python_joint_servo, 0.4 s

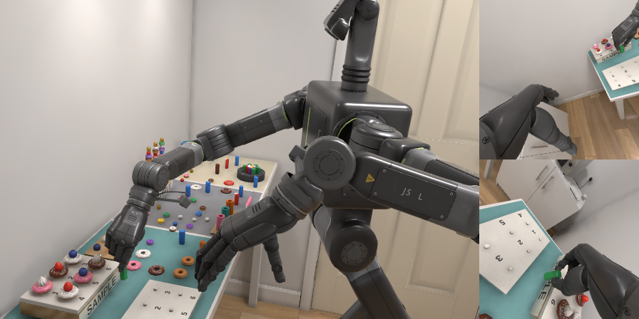R joints 61 12 -76 75 62 -49 -25, 518 80 892, 25 -4 -97, 18 98 1, 2, tips 15 35 124, 16 61 125, 7 44 65, -10 41 57, -21 40 53. L joints 94 116 -79 133 87 -67 20, 277 440 1112, 0 0 -100, -100 0 0, 96, tips 15 12 123, 21 -106 124, 4 -106 125, -13 -107 122, -28 -104 102. Torso joints 368. Base. Camera 354 1010 1503, -10 -94 -33, -99 8 7
right.servo_j([1.073, 0.213, -1.334, 1.316, 1.086, -0.858, -0.440])
right.gripper.move(0.002)
right.move_thumb(0.015, 0.035, 0.124)
right.move_index(0.016, 0.061, 0.125)
right.move_middle(0.007, 0.044, 0.065)
right.move_ring(-0.010, 0.041, 0.057)
right.move_little(-0.021, 0.040, 0.053)
left.servo_j([1.648, 2.022, -1.384, 2.329, 1.514, -1.165, 0.342])
left.gripper.move(0.096)
left.move_thumb(0.015, 0.012, 0.123)
left.move_index(0.021, -0.106, 0.124)
left.move_middle(0.004, -0.106, 0.125)
left.move_ring(-0.013, -0.107, 0.122)
left.move_little(-0.028, -0.104, 0.102)
torso.move(0.368)
base.move(0.000, 0.000, 0.000)

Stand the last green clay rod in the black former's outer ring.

right.servo_j([1.022, 0.486, -1.268, 1.715, 0.916, -0.969, -0.059])
right.gripper.move(0.000)
right.move_thumb(0.016, 0.045, 0.121)
right.move_index(0.017, 0.052, 0.122)
right.move_middle(0.007, 0.044, 0.063)
right.move_ring(-0.010, 0.042, 0.057)
right.move_little(-0.021, 0.041, 0.051)
left.servo_j([1.648, 2.022, -1.385, 2.330, 1.513, -1.164, 0.342])
